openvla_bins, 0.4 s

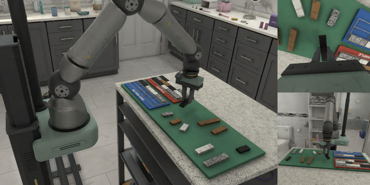R 220 31 1132, -2 87 49, -78 -32 54, 22. Base. Camera 643, 2 -87 -49

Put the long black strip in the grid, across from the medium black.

77 104 165 129 77 99 0 128 128 128
